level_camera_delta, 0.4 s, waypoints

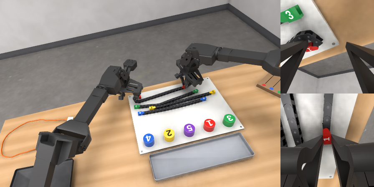R 130 619 610, -5 99 10, -38 -11 92, 12. L -125 614 572, 11 95 28, -92 -1 40, 66. Camera 635, -10 72 68, 99 13 0

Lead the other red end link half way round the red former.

R501500502500502500497 L492502494494470500500
